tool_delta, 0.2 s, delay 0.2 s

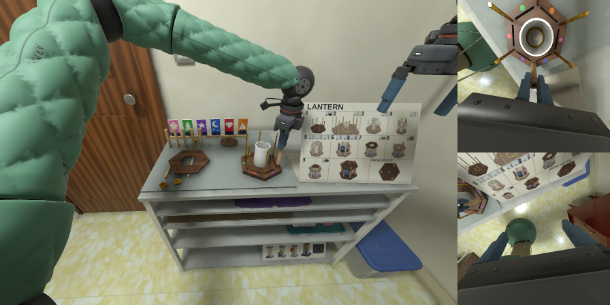R 429 127 349, 0 100 0, 99 0 -16, 110. L 194 305 469, 0 100 0, 61 0 79, 13. Base. Camera 447, 0 59 81, 100 0 0

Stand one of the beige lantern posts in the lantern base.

R500500500 L500500523500500500496 B500500500
